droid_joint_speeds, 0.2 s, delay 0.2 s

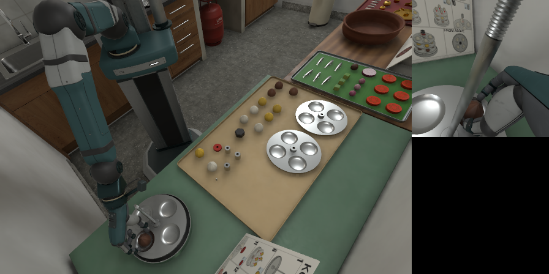R joints 6 61 86 -8 31, 738 -44 61, 17 29 -94, 86 -51 0, 25, tips 15 19 124, 15 74 126, 6 43 72. Torso joints 731. Camera 931 201 705, -61 3 -79, 23 96 -14

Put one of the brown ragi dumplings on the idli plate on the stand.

[0.00, -0.07, 0.03, 0.05, 0.00, 0.75, 0.000, 0.000, 0.000, 0.000, 0.000, 0.000, 0.001, -0.002, 0.005, 0.000]
